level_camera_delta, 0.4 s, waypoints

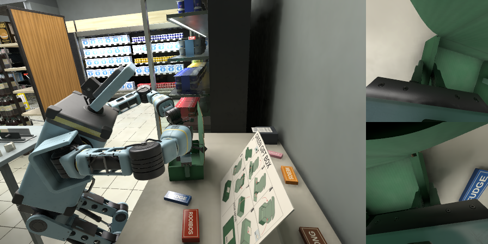R -21 566 808, 1 100 0, 1 0 -100, 13. L -10 550 1053, 35 92 -15, 2 -16 -99, 20. Base. Camera 604, -3 35 94, 100 7 0

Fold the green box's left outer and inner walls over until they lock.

R499506502501499500487 L508525505521499486492
